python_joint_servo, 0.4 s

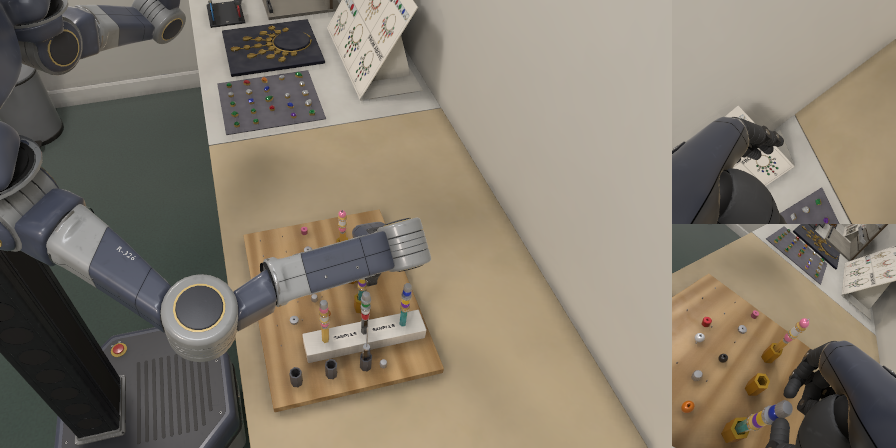R joints 36 75 -82 46 112 -82 -84, 576 -209 147, -3 3 -100, 0 100 3, 10, tips 17 29 106, 18 65 108, 6 43 74, -10 40 66, -22 39 59. L joints 47 76 -28 93 51 -115 13, 505 338 417, 0 0 -100, -100 0 0, 96, tips 15 12 123, 21 -106 124, 4 -106 125, -13 -107 122, -28 -104 102. Torso joints 628. Base. Camera 390 -814 974, 15 65 -74, 97 -23 -1
right.servo_j([0.633, 1.311, -1.422, 0.804, 1.960, -1.431, -1.474])
right.gripper.move(0.010)
right.move_thumb(0.017, 0.029, 0.106)
right.move_index(0.018, 0.065, 0.108)
right.move_middle(0.006, 0.043, 0.074)
right.move_ring(-0.010, 0.040, 0.066)
right.move_little(-0.022, 0.039, 0.059)
left.servo_j([0.825, 1.331, -0.482, 1.629, 0.898, -2.015, 0.225])
left.gripper.move(0.096)
left.move_thumb(0.015, 0.012, 0.123)
left.move_index(0.021, -0.106, 0.124)
left.move_middle(0.004, -0.106, 0.125)
left.move_ring(-0.013, -0.107, 0.122)
left.move_little(-0.028, -0.104, 0.102)
torso.move(0.628)
base.move(0.000, 0.000, 0.000)

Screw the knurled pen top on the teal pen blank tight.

right.servo_j([0.635, 1.312, -1.423, 0.811, 1.959, -1.430, -1.470])
right.gripper.move(0.004)
right.move_thumb(0.017, 0.034, 0.106)
right.move_index(0.018, 0.060, 0.108)
right.move_middle(0.006, 0.044, 0.074)
right.move_little(-0.021, 0.040, 0.059)
